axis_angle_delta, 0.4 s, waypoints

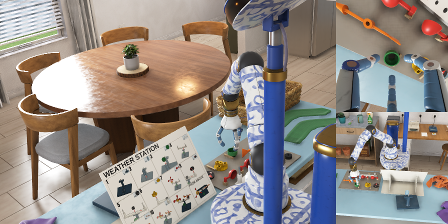R 450 -314 70, -1 1 -100, 1 100 1, 62, tips 0 -39 147, 34 20 146, -34 20 146. Base. Camera -583 975 1048, 67 -60 -43, -70 -71 -10

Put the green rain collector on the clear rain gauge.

position: -0.1 0.0 -0.2; rotation: -0.13 0.63 -0.77 0.2; gripper: 6.2; thumb: 0.0 0.1 0.0; index: -0.1 0.0 0.0; middle: 0.1 0.0 0.0
base: 0.0 0.0 0.0
